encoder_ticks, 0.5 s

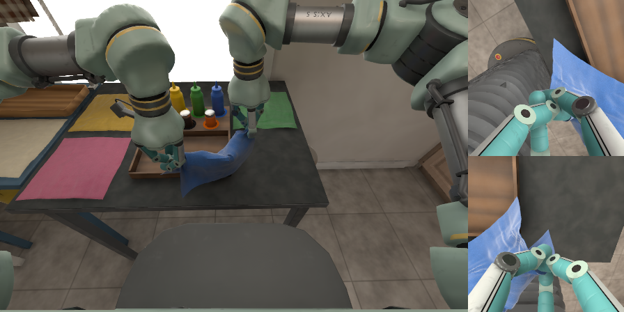R joints 107 16 -95 95 -114 112 -24, 488 -40 170, 5 -7 -100, -42 -91 4, 10, tips 0 -1 146, -13 2 141, -22 13 145. L joints 102 35 -83 126 -113 123 55, 359 143 169, -5 7 -100, 99 9 -5, 7, tips 0 0 143, -19 12 132, 9 -5 135. Torso joints 279. Base. Head 0 50. Camera 103 0 510, 64 0 -77, 0 -100 0
3267,2232,966,3130,749,3322,1778,10,0,-1,146,-13,2,141,-22,13,145,3207,2449,1104,3484,757,3447,2675,7,0,0,143,-19,12,132,9,-5,135,279,0,0,2048,2047,2617

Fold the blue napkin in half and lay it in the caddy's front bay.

3242,2165,1036,3229,742,3377,2156,11,0,10,140,-14,-8,137,-13,8,141,3269,2606,1034,3534,757,3433,2335,0,0,-3,141,-11,7,139,-4,-2,141,279,0,0,2048,2047,2617
